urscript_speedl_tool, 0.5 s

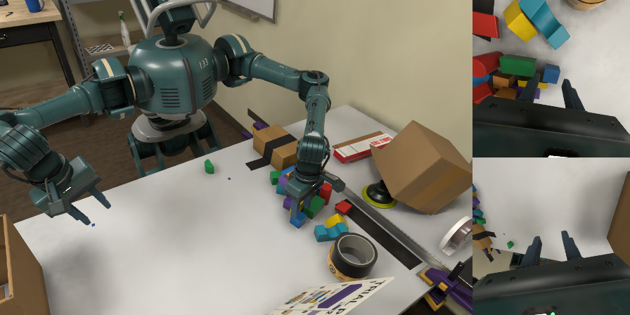R -299 513 458, 23 95 20, -72 31 -62, 40. L 183 679 616, 0 100 0, -73 0 -68, 45. Base. Camera 744, 0 63 78, 100 0 0

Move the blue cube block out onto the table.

speedl(in_tool([0.000, 0.000, 0.000, 0.00, 0.00, 0.00]), a=5) # right
rq_move(162) # right
speedl(in_tool([-0.001, -0.001, 0.072, 0.00, 0.00, 0.00]), a=5) # left
rq_move(152) # left
set_base([0.000, 0.000, 0.000])
